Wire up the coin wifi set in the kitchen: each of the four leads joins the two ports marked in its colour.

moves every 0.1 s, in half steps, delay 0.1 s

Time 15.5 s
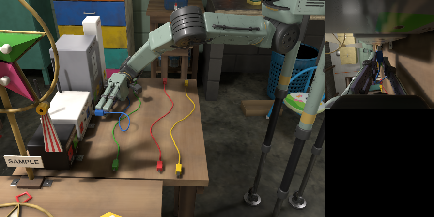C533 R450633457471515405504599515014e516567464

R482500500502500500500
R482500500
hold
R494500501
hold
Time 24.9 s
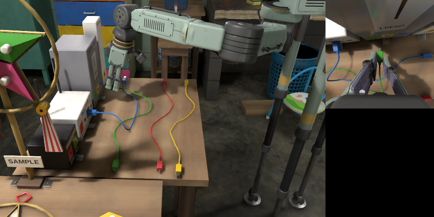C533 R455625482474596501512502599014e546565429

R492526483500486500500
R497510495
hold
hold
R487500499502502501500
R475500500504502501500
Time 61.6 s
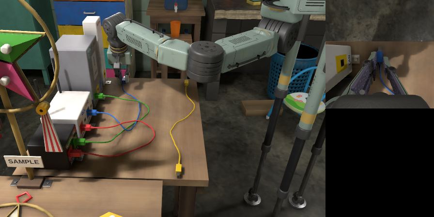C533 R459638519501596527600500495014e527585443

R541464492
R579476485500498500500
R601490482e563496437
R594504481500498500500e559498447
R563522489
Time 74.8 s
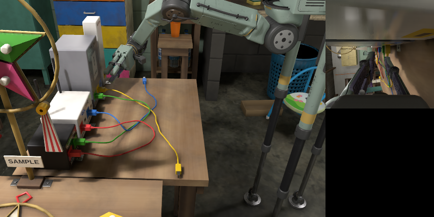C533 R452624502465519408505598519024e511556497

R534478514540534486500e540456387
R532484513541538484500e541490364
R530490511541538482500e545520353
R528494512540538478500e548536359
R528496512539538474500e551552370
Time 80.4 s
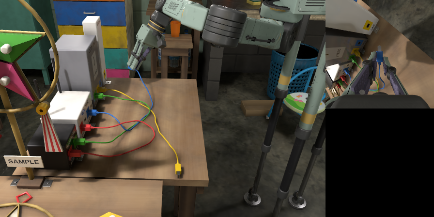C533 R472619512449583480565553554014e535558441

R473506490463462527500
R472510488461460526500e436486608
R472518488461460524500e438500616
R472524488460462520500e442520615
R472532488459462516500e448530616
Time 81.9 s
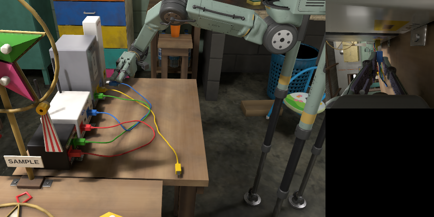C533 R455633506471513405502599513014e508564507

R489500498
R479500499
R475500500
R480500501
R482500500
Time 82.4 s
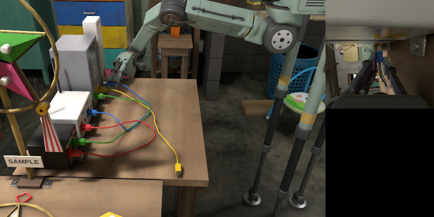C533 R452633506472513405502599513014e508566508

R484500500
R490500500
hold
hold
R485500499500504502500
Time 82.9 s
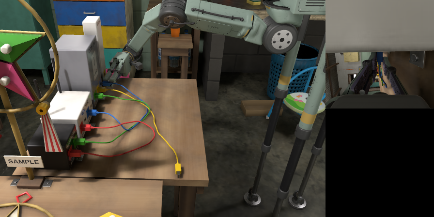C533 R449633506472513405502599513014e508567509

R477500499
R473500498498506500500
R473502498498508500500
R479502497499508502500
hold
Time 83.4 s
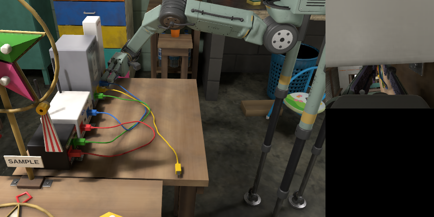C533 R447633506471511405502599511014e508569510

hold
R481500498
R489500498502504500500
R498500499500502500500e502490501
R500500500500500500500
hold
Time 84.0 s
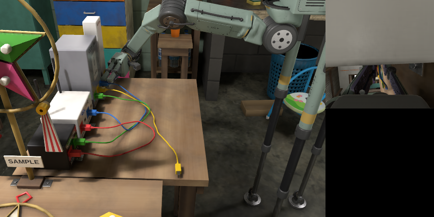C533 R446633506471511405502599511014e508568510

hold
R500500500
R502500500500498500510
hold
hold
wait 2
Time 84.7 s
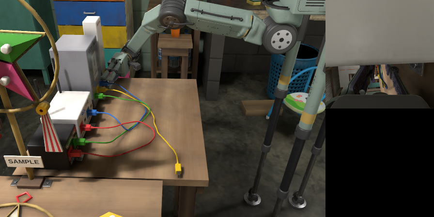C533 R447633506472511405502599511024e508568510

hold
R507496521
R514488540502500500500
R524466541506496499500e509470520
R532446521510490500500e515442511
R540442494518482500500e517430484
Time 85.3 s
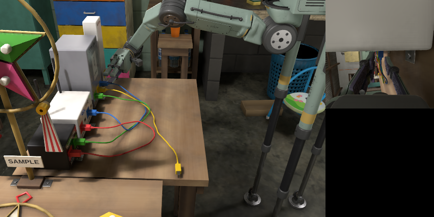C533 R449631512473513405502599513024e508566513

R544456469526474498500e515438453
R546468444533466500500e515444428
R548474429540460503500e519446409
R550480416541458507500
R552486407541458509500e532464371
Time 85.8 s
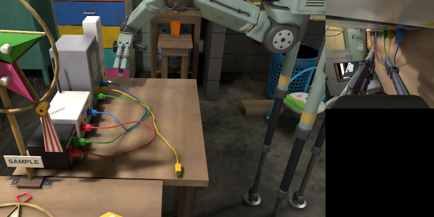C533 R461619503495536407496593536024e513550500

R554490398540458513500e545468363
R553492395539458515500e556476359
R553494388538456520500e570484355
R552498391536458522500e580502353
R553500386533456525500e594512356
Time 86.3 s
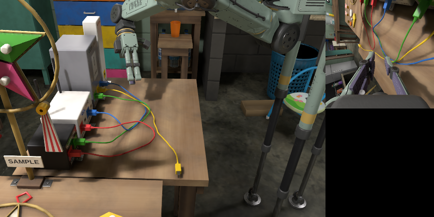C533 R474616478519567428468573560024e525542466

R553500386531458527500e605520365
R551502389527458528500e615524379
R553502386526458531500e625532389
R553504386523458534500e632532406
R553506388519456536500e638524425
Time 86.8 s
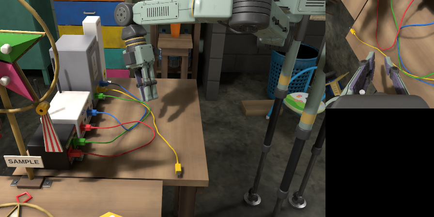C533 R487616449520589458430543557024e553547432

R552508393517456537500e637538436
R550510399513458538500e631554447
R548514400509458539500e632556460
R549518404506458540500e628550475
R545524413503460538500e615542489
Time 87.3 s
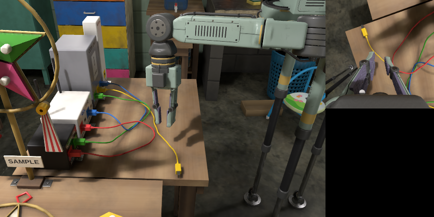C533 R500619421500597476404507528024e588558416

R539530423502466533500e598538497
R535540432500474525500
R527546448500482516500
R514532472500490508500
hold
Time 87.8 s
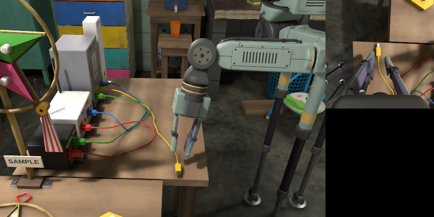C533 R510627402481595476402480500024e612569414

R502500500
hold
R500506500
R492530500
R488554501e484524494
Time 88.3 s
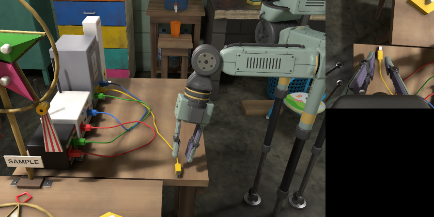C533 R510629401480595475402479499024e613571414

R490548500e486518495
R496522499
R500506500498500500500
R498506500498500500476
hold
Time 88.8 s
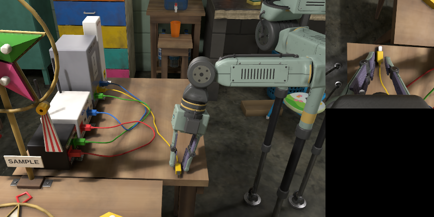C533 R509637401480595475402479499024e611574413

hold
hold
hold
hold
hold
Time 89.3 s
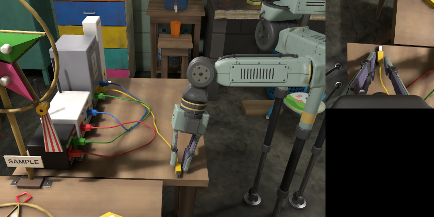C533 R509637401481595475402480499016e611574413

hold
hold
hold
hold
hold
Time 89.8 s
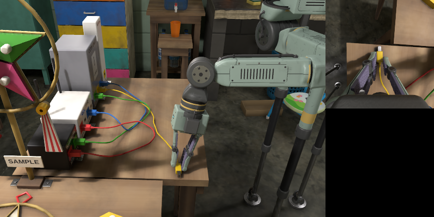C533 R508637401480595474402479499014e611574413

R500486498501506496500
R499466502502512489500
R488438519500518482500
R479422540500524475500e437440505
R470430561499532469500e420434509
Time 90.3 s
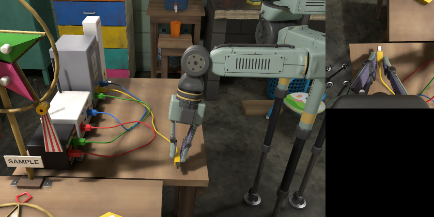C533 R507629403486596476401488509014e607570413

R463442575495538464500
R459458584491538463500
R456470591491538463500
R455480595487538464500e380464533
R452486600485538464500e377466544
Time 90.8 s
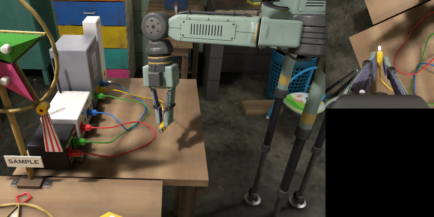C533 R497616424509595472411520540014e582556417

R451490604484538467500e375476553
R454494606482538469500e379486560
R454496608478538470500e380490573
R453498610475538473500e379496585
R451500613473538474500e385502594
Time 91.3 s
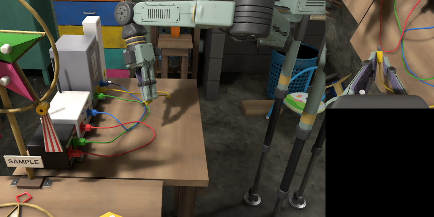C533 R485614451522584450439552560014e551550432

R453502610473538476500e396500604
R455504610472536478500e408488619
R455506612469538481500e420478635
R457508609467538483500e432480644
R458510607468538485500e445490645
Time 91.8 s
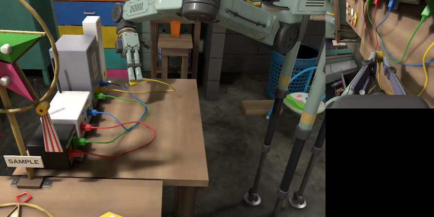C533 R473615480516562423473578557014e524548462

R459514609466538488500e454500649
R460518606465538490500e466512646
R461524600464538494500e476524638
R463532593466538496500e483534626
R466544589468534497500e487550614
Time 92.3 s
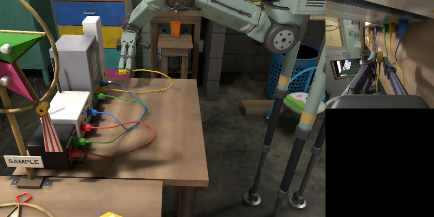C533 R463620507492533406497594533014e513550499

R470554581471530499500e492560601
R475558566478524501500e495564580
R480554552486518501500e496560561
R489536530494510501500
R496516509498504500500
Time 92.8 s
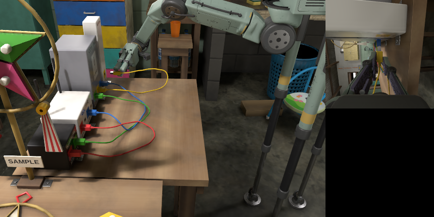C533 R456632525472513405502599513014e511565524

hold
hold
hold
R500500500
hold
R492500500504500499500
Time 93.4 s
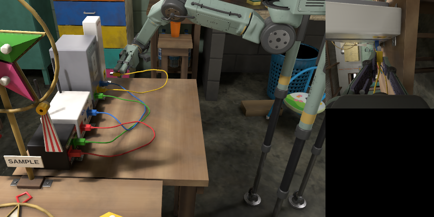C533 R456633525471513405502599513014e511567525

R481498498508500498500
R475498500
R477500499504500499500
R482502502
R482500500
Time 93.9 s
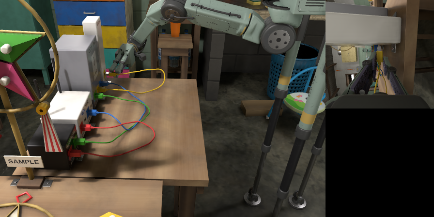C533 R451633525472517406503599517014e510567525

R486500501
R494500499500502500500
hold
hold
R485500499498502500500
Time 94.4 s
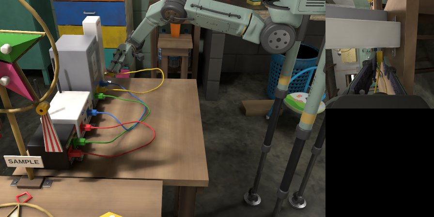C533 R450633525472517406503598517014e510569525

R475500500498504500500
R473502498496506501500e498514499
R470502497499510502500e495510489
Re495506487
R479502497
